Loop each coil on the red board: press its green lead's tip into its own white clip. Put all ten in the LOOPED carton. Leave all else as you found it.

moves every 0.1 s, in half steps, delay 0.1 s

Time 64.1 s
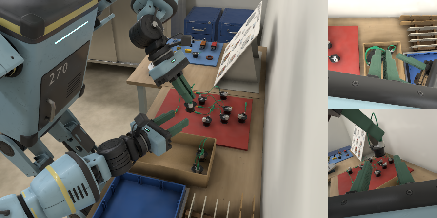C537 R505622398574500567567499426043e398620321 L514613407553578467445501416006e499534493

R456502410 L482532471499504498500
R460502412e421500503 L476548456499506498500
R467502424e439492499 L470566445498506501500e498542436
R476500443 L469578440497508500500e497554431
R484500467e481498502 L475592451e500568437
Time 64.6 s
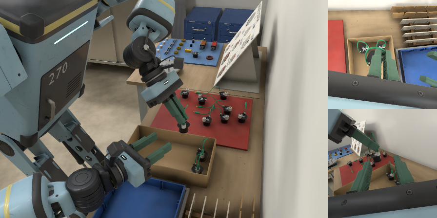C537 R494622376574500567567499426043e379620322 L507630394551578463440500420006e499544478

Re491500502 L488600469500504500500e502574450
L501596484e503572465
L507582492e507566482
R500502500501500502500 L506562498e513568500
R500500500 L503542500e512552509
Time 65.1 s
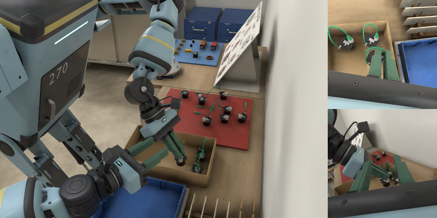C537 R494622376574500567567500426043e378620322 L507651390550578462439500420006e501563470

L503530500e505532504
L501528502499500498510e500522497
L498520501
hold
hold
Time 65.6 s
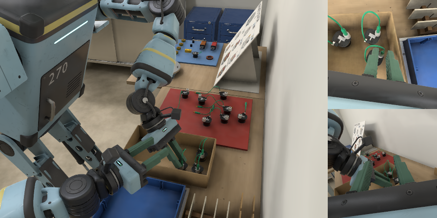C537 R494622376574500567567500426043e378620322 L507657390551577461439500421016e501569470

hold
L492484506
L481468515
L473456521501500502500
L475452527502502503525e506452524
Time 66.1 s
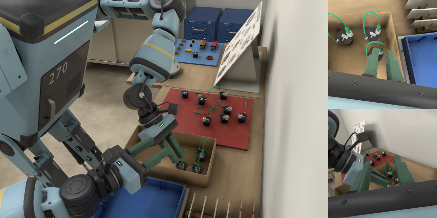C537 R494622376574500567567500426043e378620322 L503651393550577462439500421016e502564473

L495450529504512505500e508446537
L518456534509522508500
L544466547517532509500
L562476561521538511500
L567486564522538508500e507454568
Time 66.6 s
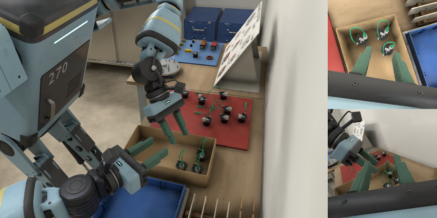C537 R494622376574500567567500426043e378620322 L512640407533586462421504439041e505550488

L566496563520538507500e503466553
L564502560521536504500
L562504558521534504500e512508549
L559508560522534506500e520542563
L564504564524538504500e523562568
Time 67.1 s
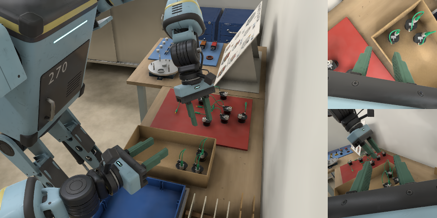C537 R494622376574500567567500426043e378620322 L530641423517594471405508470041e508550504

L572504571525542506500
L576508575528542506500
L577508577528544506500
L577506574526546505500
L577508574526544505500e503526485
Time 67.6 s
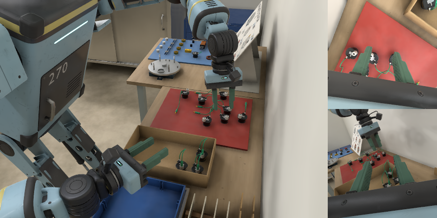C537 R494622376574500567567500426043e378620322 L549642441504599488400505508041e511562511

L575522558521536504500e505532464
L568536539515526503500
L552540518510516500500
L534536504
L518522497502502499500
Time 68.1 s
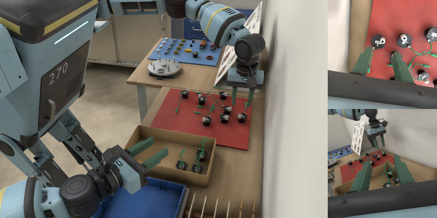C537 R494622376574500567567500426043e378620322 L564650450500600500404500529041e511572501

L506508498
hold
hold
L502510496502502499500
L502522493
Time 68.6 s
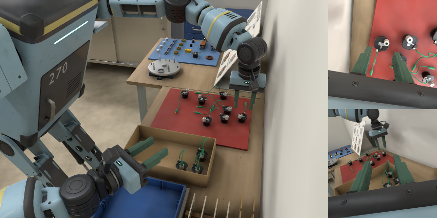C537 R494622376574500567567500426043e378620322 L565652449500600500404500529041e511574499

L501528494500502500500
L500528497499502498500
L502528499
L500528500
L500526500
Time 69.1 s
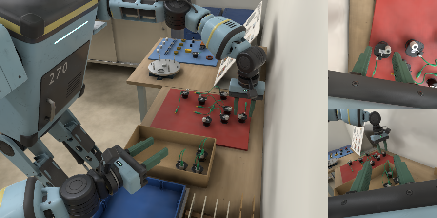C537 R494622376574500567567500426043e378620322 L565660449501600500405501531041e510580497

L502524499500500500460
L500516500
hold
hold
L500500500
L500486500
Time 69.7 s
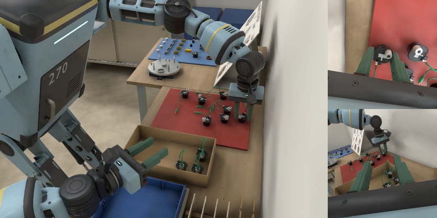C537 R494622376574500567567500426043e378620322 L565662448501600500405500531032e510582496

L500464500
L498434501e505450516
L493416500e504436522
L477408500500496500500e502430536
L456414496500492503500e499432541
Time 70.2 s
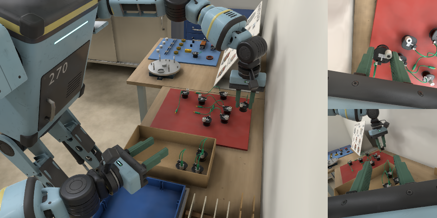C537 R494622376574500567567500426043e378620322 L563645449501600500404501530032e511569502

L440424478498478501500e495432529
L427444458500464500500
L421460440500454500500
R501500502 L421468430498448501500
R511500517 L421474427498446501500e487462460
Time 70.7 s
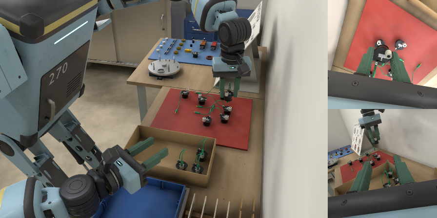C537 R494622376574500567567500426043e378620322 L544630437501600500400501496032e509554503

R518498537 L419474428498444501500e485462454
R529498561 L419474428498444501500e482464451
R540498581 L422474429498446501500e480466447
R544496590499500498500 L428478437498450501500
R542498587 L436480443498456501500
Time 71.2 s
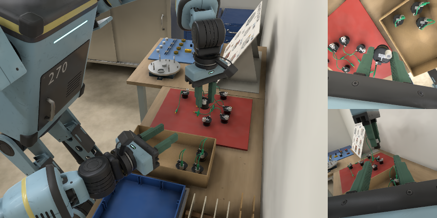C537 R504621396574499567567499426043e393621322 L520623417501600500417501444032e503544490

R534502570 L450486455498466501500
R524498547 L466486468500476500500
R510500523 L481494485500488500500
R502500506
R500502500498498501500
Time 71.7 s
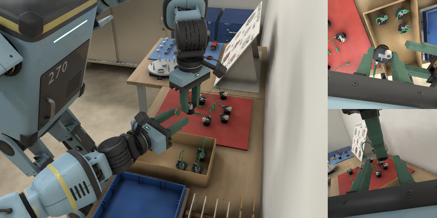C537 R508622404574500567567499426043e405618322 L514621411501600500426501433032e501542484

R500500500
hold
hold
R513500510500502500500
R526502523500504500500
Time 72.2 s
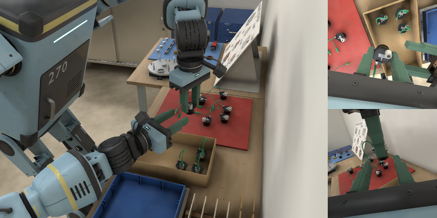C537 R510621406574500567567499426043e407617322 L514621411501600500426501433032e501542484

R533502530
R533502530500502500500
R527502525
R519500518 L500500500
R509500508 Le496494498
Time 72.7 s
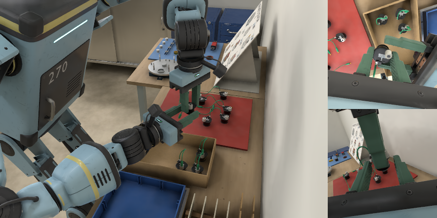C537 R517622412575500566566499425043e419615324 L514621411501600500426501433032e501542484

hold
hold
R500496500500500500460
R500500500500500500460
R502500499500500500460
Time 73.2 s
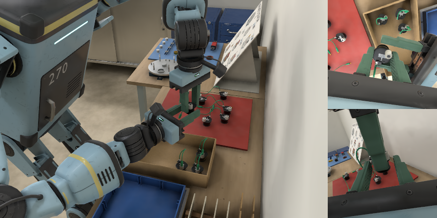C537 R517622413575500566566499425026e420614324 L514621411501600500426501433032e500542483

R500502500500500500472
hold
hold
hold
hold
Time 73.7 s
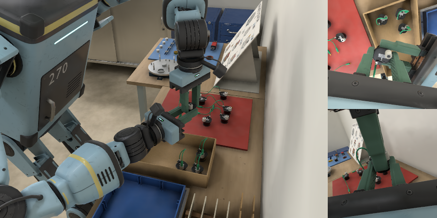C537 R517622413575500566566499425025e420615324 L514621411501600500426501433032e500542483

hold
L500500500500500500513
hold
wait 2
L498490501
L495474504
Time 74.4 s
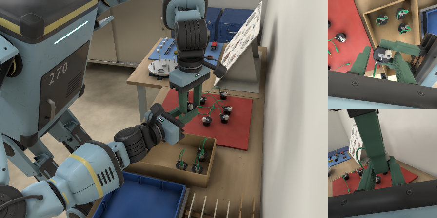C537 R517622413575500566566499425025e420615324 L514621411501600500426501433045e500541484

R500498500 L487470513495502496500
L475478530490506493500
L467490543483510488500
L464504548481514485500e493458573
L471526540481514485481
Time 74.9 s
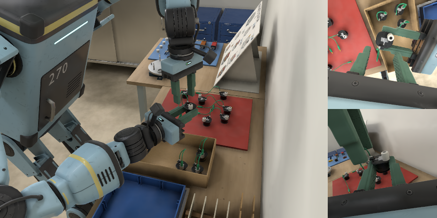C537 R517622413575500566566499425025e420614324 L507616420509599488421500438045e499532498

L487550523482512486500
L499560508484510489500
L502552503488508491500
L504532502494506495500
L501514502498502497500
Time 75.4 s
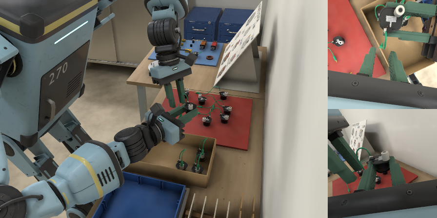C537 R517622412575500566566499425025e420614324 L506629423517595475416500445026e501534502

Le504508502
L500500500500500500500
hold
hold
L505510496
